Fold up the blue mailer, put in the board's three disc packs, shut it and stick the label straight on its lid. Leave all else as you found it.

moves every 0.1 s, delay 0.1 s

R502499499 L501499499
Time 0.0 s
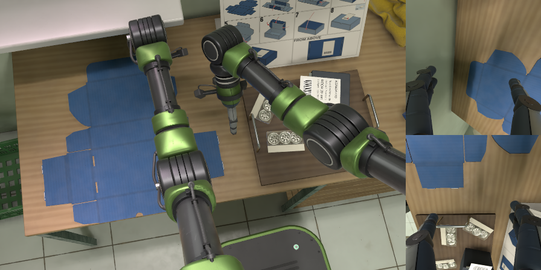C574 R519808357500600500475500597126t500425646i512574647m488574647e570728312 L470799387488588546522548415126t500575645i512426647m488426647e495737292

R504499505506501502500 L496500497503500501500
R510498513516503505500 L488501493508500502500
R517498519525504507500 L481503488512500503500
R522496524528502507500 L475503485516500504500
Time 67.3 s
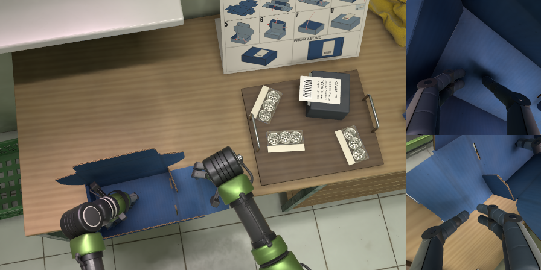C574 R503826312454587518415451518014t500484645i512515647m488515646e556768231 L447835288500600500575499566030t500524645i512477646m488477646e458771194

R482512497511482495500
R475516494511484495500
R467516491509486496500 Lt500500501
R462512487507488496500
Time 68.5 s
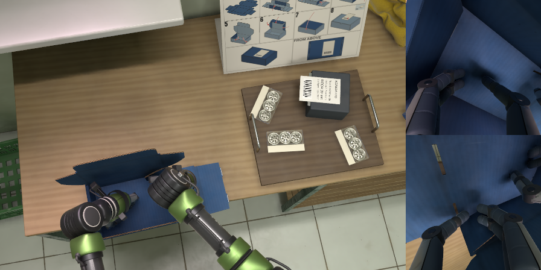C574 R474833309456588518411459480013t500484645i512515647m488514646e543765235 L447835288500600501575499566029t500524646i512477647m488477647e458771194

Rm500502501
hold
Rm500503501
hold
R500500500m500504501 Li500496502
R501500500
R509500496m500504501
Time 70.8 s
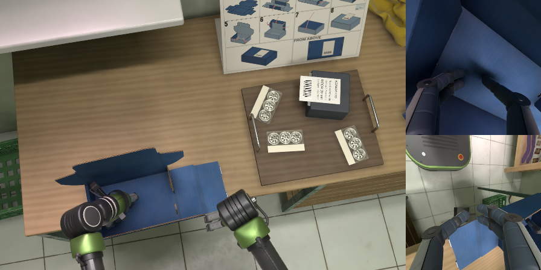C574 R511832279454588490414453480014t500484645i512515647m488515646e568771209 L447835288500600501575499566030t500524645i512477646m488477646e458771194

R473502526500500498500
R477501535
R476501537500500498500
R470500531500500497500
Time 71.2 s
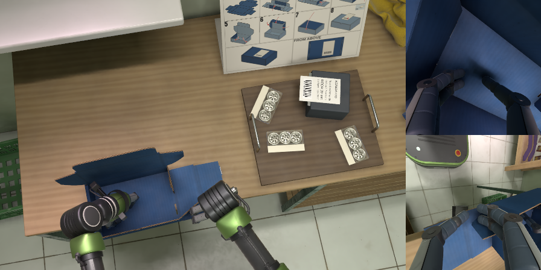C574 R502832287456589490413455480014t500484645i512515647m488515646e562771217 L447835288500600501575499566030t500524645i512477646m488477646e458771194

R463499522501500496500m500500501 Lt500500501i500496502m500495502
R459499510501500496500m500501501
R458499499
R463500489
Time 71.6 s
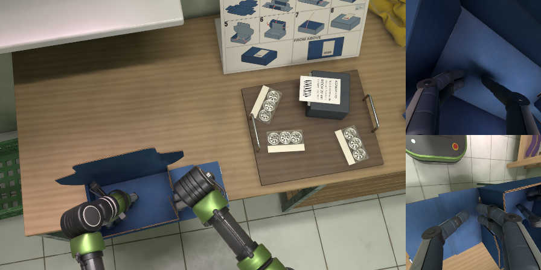C574 R489832293460591491411459480013t500484645i512513646m488515647e553768229 L447835288501600501575499566030t500524646i512476647m488476647e458771194

R470500482 Lt500501500i500497502
R479501481i500502500
R486500485
R493500491i500502501
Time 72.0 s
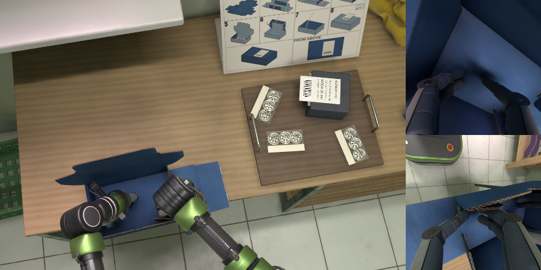C574 R479833288460591491411459480014t500484645i512514646m488515647e548767230 L447835288501600501575499566030t500524646i512477647m488477647e458771194

R498500497i500502501
R506500506
R516500517
R525500522
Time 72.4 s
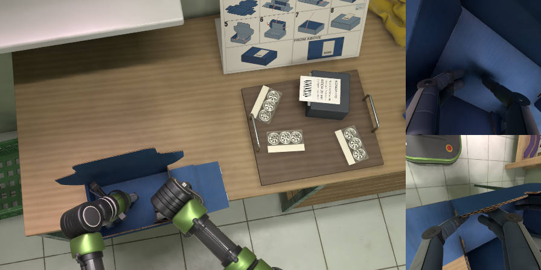C574 R479832288460591491411459480014t500484645i512516647m488515647e547767229 L447835288500600501575499566030t500524646i512477647m488477647e458771194

R529500519
R533500511500500501500
R538501502500500502500i500500499
R535501498500500502500i500499500
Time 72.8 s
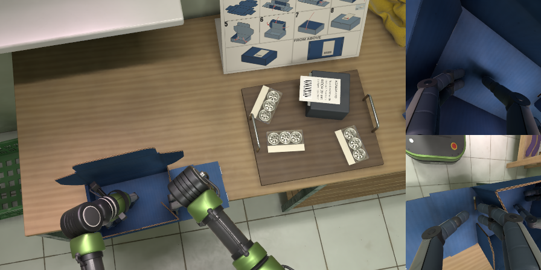C574 R490832294459591491411458480015t500484645i512516647m488515647e551767230 L447835288500600501575499566030t500524646i512477647m488477647e458771194

R522501497i500499500
hold
R501500500500500500500 Li500497501
hold
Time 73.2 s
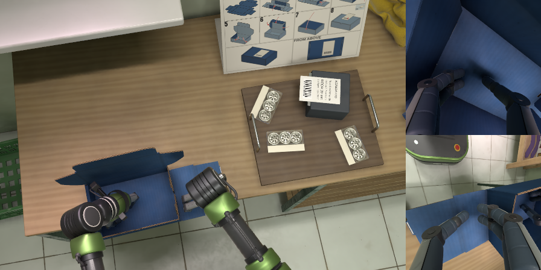C574 R497833293458590491412457480014t500484645i512515647m488515647e556769226 L447835288500600501575499566030t500524646i512477647m488477647e458771194

hold
hold
R508496496500513504500t500495501i500505500m500505500
R516493493501526508500t500486501i500513500m500514500 Lt500501500
R522490489501536511500t500483500i500517500m500517500
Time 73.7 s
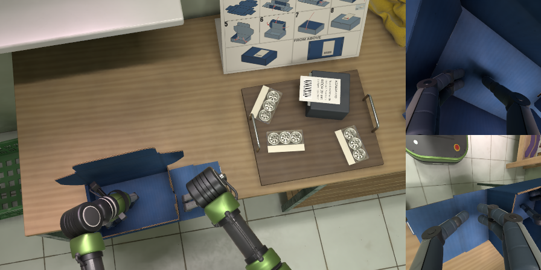C574 R498832293457590492412456482016t500483645i512516647m488516647e557769225 L447835288501600501575499566030t500524646i512477646m488477646e458771194

R523490489502538512500
R521491490503538512500
R519492490504538511500
R517494491506538510500t500499500 Li500498502
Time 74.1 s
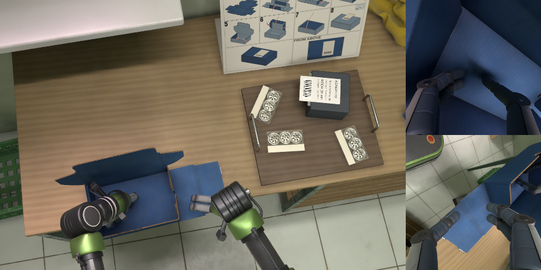C574 R505829290446583516420444520048t500467646i512532647m488532647e567771212 L447835288500600501575499566030t500524645i512477646m488477646e458771194

R515495491507538510500
R514497491508537509500
R513497492509537509500
R513500493509538509500
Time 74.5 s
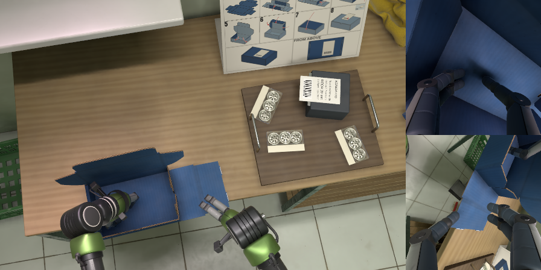C574 R511827288451574546443433547050t500466646i512533647m488533647e575770199 L447835288500600501575499566030t500524645i512477646m488477646e458771194

R513505495510537509500 Li500497502
R511515499509532508500
R509525503508526506500 Lm500494503
R506528510506517504500 Lt500499500
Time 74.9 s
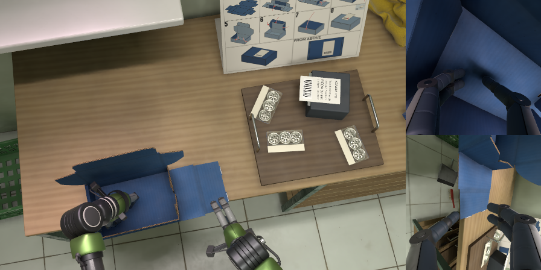C574 R516828286470563572474422557050t500466646i512533647m488533647e583768192 L447835288500600501575499566030t500524645i512477646m488477646e458771194

R502525516504510502500 Lt500499500
R498514522503504501500
R496503524
R496489519500499501500
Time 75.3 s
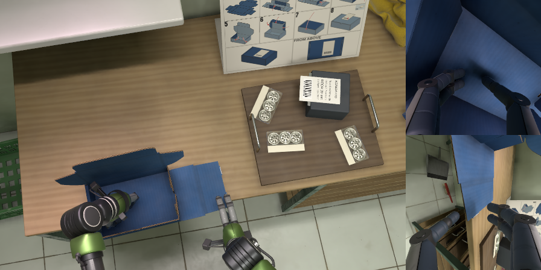C574 R518836291480557579486418556050t500466646i512533647m488533647e582769195 L447835288500600501575499566029t500524645i512477647m488477647e458771194

R497478511499497502500 Lm500494502
R496468505497494504500
R493462503496491506500
R489459503495490508500
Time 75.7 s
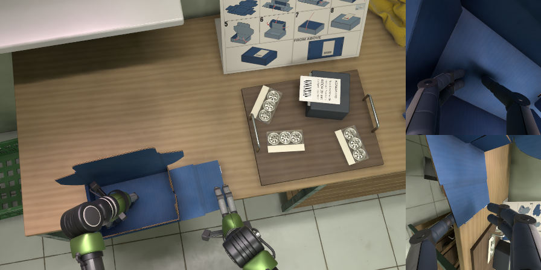C574 R517830296477558578487418556051t500465646i512533647m488533647e579769196 L447835288500600501575500566029t500524645i512477647m488477647e458771194

R485459502494492509500
R479460501493495511500
R475463500492499512500
R470467499491505514500
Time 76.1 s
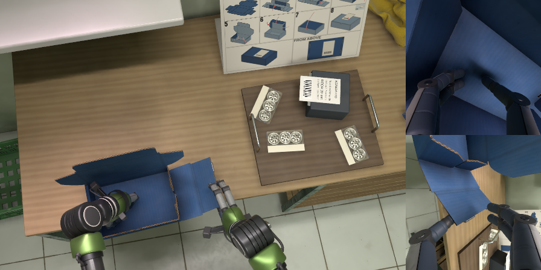C574 R512816296463560571489421561051t500465646i512533647m488533647e577769196 L447835288500600501575500566029t500524645i512477647m488477647e458771194

R466472498490511515500 Li500497501
R461477498488519516500t500502500
R460483498486525516500 Lm500494502
R465490499482529515500 Lt500501500
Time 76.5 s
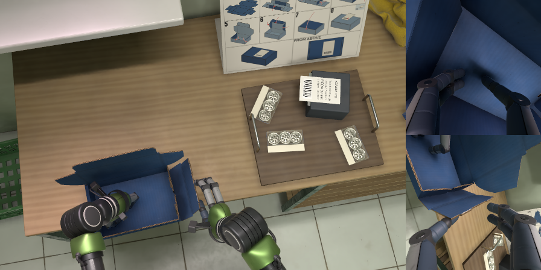C574 R501805296461561568510429570051t500465646i512533647m488533647e574770201 L447835288500600501575500566029t500524645i512477647m488477647e458771194

R472497500479529514500
R480503501476528514500
R484506501475527515500
R488509501475527516500
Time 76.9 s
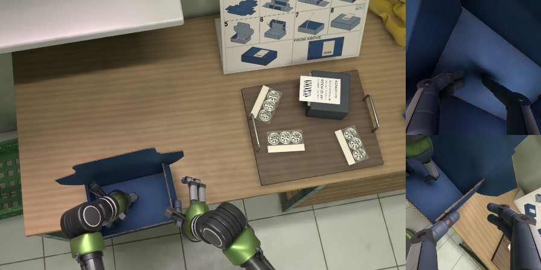C574 R490803295473572564546451574049t500466646i512533647m488533647e569771209 L447835288500600501575499566030t500524645i512477646m488477646e458771194

R490510500476527518500t500499500
R490513499477527518500
R490515499478528518500t500497500
R488517499478527517500
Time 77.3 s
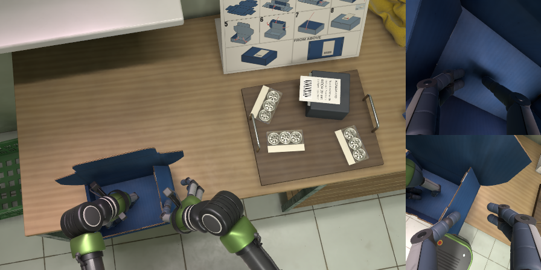C574 R487807295476584549576485563048t500468645i512533647m488533647e566771212 L447835288500600501575499566030t500524645i512477646m488477646e458771194

R487519499478525516500t500496500
R490514500484516511500 Lt500501501
Rt500495500
R498503500
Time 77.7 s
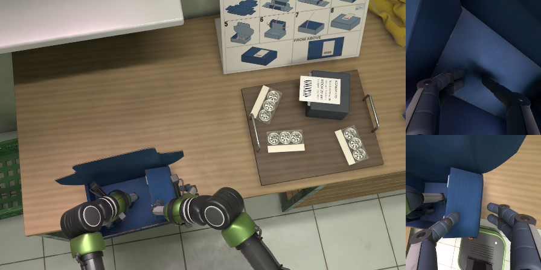C574 R483813294472590534591514538049t500467645i512533647m488533647e565771213 L447835288500600501575499566030t500524645i512477646m488477646e458771194

R499502499500501500500 Li500498502
Rt500497501
hold
hold
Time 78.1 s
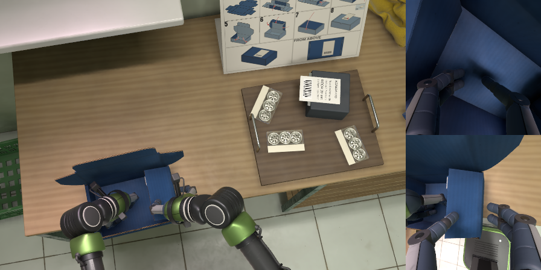C574 R482813294472590532592516536051t500465645i512533647m488533647e565771213 L447835288501600501575499566030t500524646i512477647m488477647e458771194

R499501501502500500500i500499500m500499500
R499506507508504500500t500504500i500495500m500495500
R498512513514509500500t500505500 Lt500502500
R498516517519512500500t500505500
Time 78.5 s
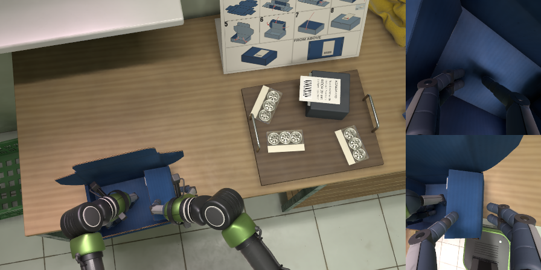C574 R482814295472589535592515535050t500465646i512532647m488532647e566771213 L447835288500600501575499566030t500524646i512477647m488477647e458771194

R498517519521513500500t500502499i500498499m500498499
R498518517520511500500t500507498i500494498m500494498
R497517517518509500500t500502501i500500499m500500499
R497516515515505501500t500501501i500501500m500501500 Lm500493502
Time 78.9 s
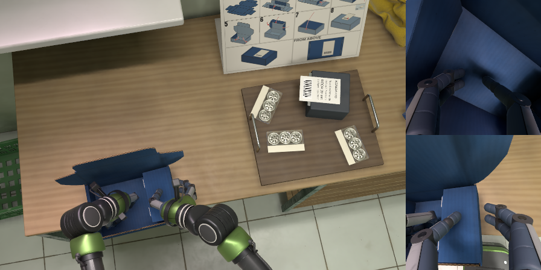C574 R482819301478578558597509524039t500470644i512527646m488527646e568771210 L447835288500600501575499566030t500525646i512477647m488477646e458771194

R497515514512501502500
R497515513510499502500t500500501i500501501m500501501 Lt500501500
R498516513508499501500 Lt500501500
R499517512507499501500 Lt500499500
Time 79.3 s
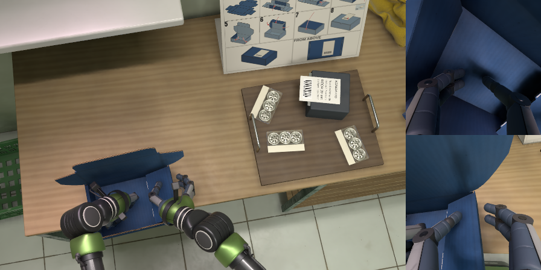C574 R480824306479568570597508522040t500471646i512527646m488528646e568771210 L447835288500600501575499566030t500525646i512477647m488477646e458771194

R501517510 Lt500499500
R505516508503500500500 Li500497501
R507513506503500500500t500502499
R506509504t500503499
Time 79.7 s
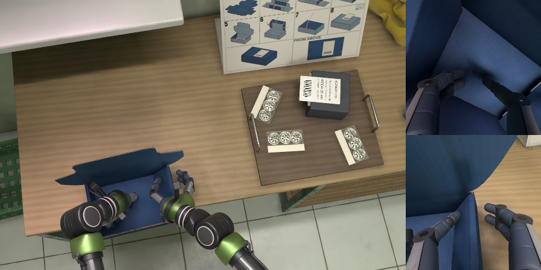C574 R480829309477563574597507524042t500469646i512528647m488528647e566771212 L447835288500600501575499566030t500525646i512477647m488477646e458771194

Lm500493503
hold
Rt500503499
Rt500504499
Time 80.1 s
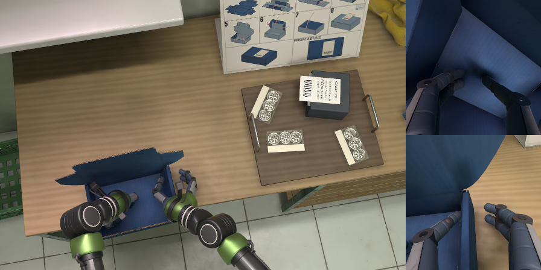C574 R482831310477561576597507524041t500470646i512528647m488528647e567771212 L447835288500600501575499566030t500524645i512477646m488477646e458771194

Lt500499500
Rt500502500i500499500m500499500 Li500497502
Rt500501500i500495500m500495500 Lm500492503
Rt500499500m500495500
Ri500495500m500495500
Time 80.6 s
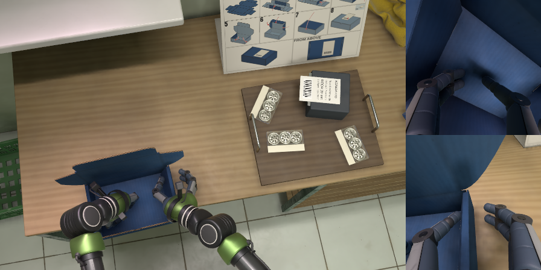C574 R482831310477561576597507524039t500470645i512526647m488526647e567771212 L447835288500600501575499566029t500524645i512477647m488477647e458771194

Ri500495500m500495500
Ri500495500m500495500 Lt500501500
Rt500501500i500495500m500495500
Rt500501500i500495500m500495500
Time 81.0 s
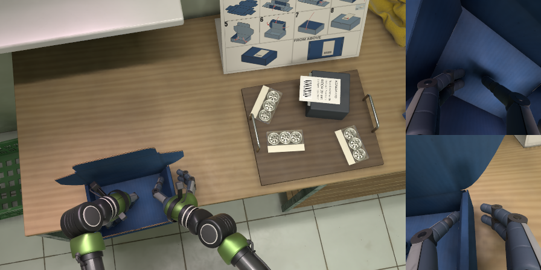C574 R482831310477561576597507524035t500468645i512520647m488520647e567771212 L447835288500600501575499566029t500524645i512477647m488477647e458771194

Rt500501500i500495500m500495500
Rt500501500i500495500m500495500
Ri500495500m500495500
Ri500495500m500495500
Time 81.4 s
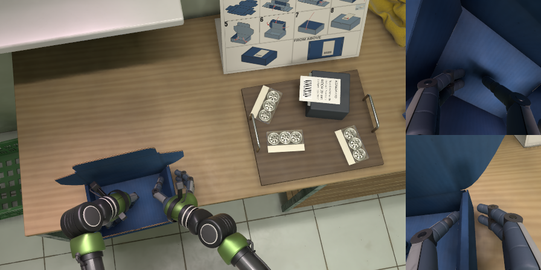C574 R482831310477561576597507524030t500467646i512514647m488514647e567771212 L447835288500600501575499566030t500524645i512477647m488477647e458771194

Rt500501500i500495500m500495500
Ri500495500m500495500
Ri500495500m500494500
Rt500504499i500498499m500498499
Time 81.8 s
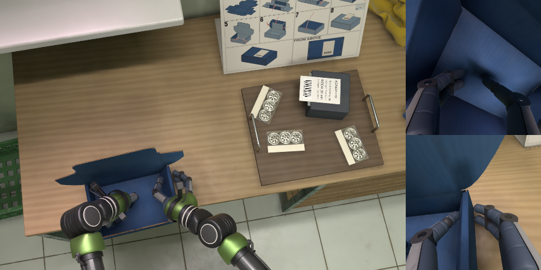C574 R482831310477561576597507524024t500467646i512509647m488509647e567771212 L447835288500600501575499566030t500524645i512477647m488477647e458771194

Rt500512497i500494496m500494496
Rt500521494i500488493m500488493
Rt500524492i500485492m500484491
Rm500485492
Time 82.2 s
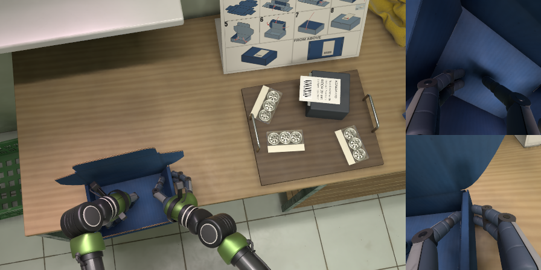C574 R482831310477561576597507524016t500471645i512504645m488505645e566771212 L447835288500600501575499566030t500524645i512477647m488477647e458771194

Rt500522493i500485493m500484492
hold
Li500497501
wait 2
R500499499499500503500
R499498499498500509500
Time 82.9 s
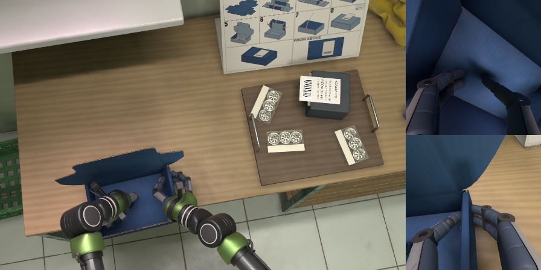C574 R482831310477561576597507524015t500472644i512503645m488504645e566771212 L447835288500600500575499566030t500524645i512477647m488477647e458771194

R499497499497500513500
R500497499497500514500
R501496499497500513500 Lm500492502
R501497500497500513500m500482491
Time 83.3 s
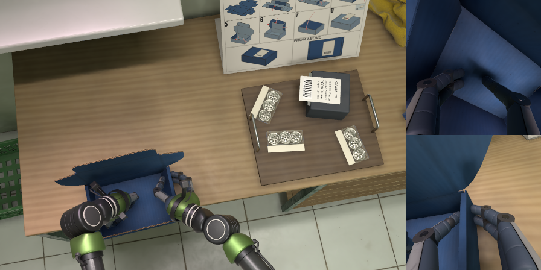C574 R482830310470560574595519523014t500473644i512503645m488506646e567771211 L447835288500600501575499566030t500524645i512476646m488476647e458771194

R501497500498500511500 Lt500500501m500493502
R502498501 Li500499502
R501499500501500500500 Lt500501501
R500500500502500493500i500489494m500480490
